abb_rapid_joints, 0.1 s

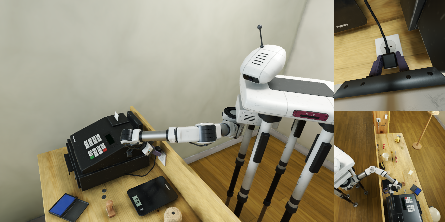R joints -69 114 113 75 28 111 -45, 628 231 154, -51 -51 -69, 71 -71 0, 36. Torso joints 659. Camera 389 1111 925, 19 -85 -49, -97 -24 4
MoveAbsJ [-68.9,114.1,112.6,75.0,28.3,111.2,-45.2], vmax, fine, tool0;
g_MoveTo 35.9;
Set_torso [659.4];

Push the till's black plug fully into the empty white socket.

MoveAbsJ [-69.0,113.6,113.0,75.6,28.9,110.3,-45.0], vmax, fine, tool0;
g_MoveTo 33.6;
